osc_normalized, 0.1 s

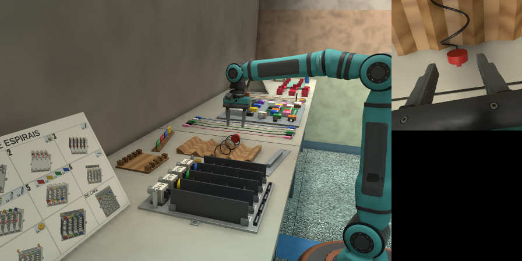R 570 -288 957, 0 1 -100, 99 -17 0, 56. Base. Camera 543 1214 1348, 13 -95 -27, -99 -14 2

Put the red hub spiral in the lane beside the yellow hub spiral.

[-0.005, 0.000, -0.005, 0.012, -0.009, -0.019, -0.01, 0.000, 0.000, 0.000]
